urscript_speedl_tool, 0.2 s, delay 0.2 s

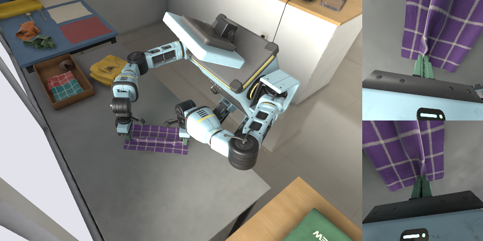R -256 933 690, -1 100 -7, -7 -7 -99, 2. L 19 933 662, 0 100 -9, 9 9 99, 2. Base. Camera 954, 0 76 65, 100 0 0

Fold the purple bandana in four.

speedl(in_tool([-0.001, -0.001, 0.002, 0.10, -0.01, 0.00]), a=5) # right
rq_move(248) # right
speedl(in_tool([0.000, -0.001, 0.000, -0.08, 0.02, 0.00]), a=5) # left
rq_move(248) # left
set_base([0.000, 0.000, 0.00])
